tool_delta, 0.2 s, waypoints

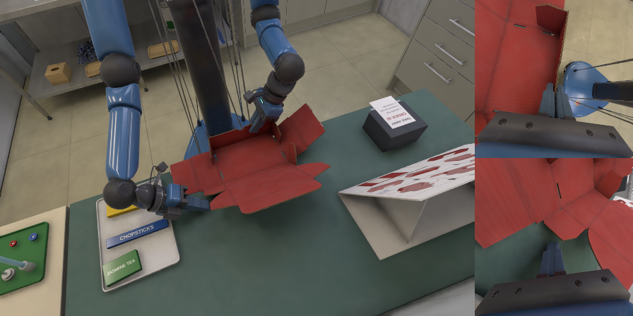R -161 675 295, 73 67 11, 66 -74 10, 0. L -11 642 543, -46 88 -11, -32 -5 95, 7. Base. Camera 1514, -8 83 55, 100 10 0

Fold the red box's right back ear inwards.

R501503503500499500500 L500500500500500500494 B500500500
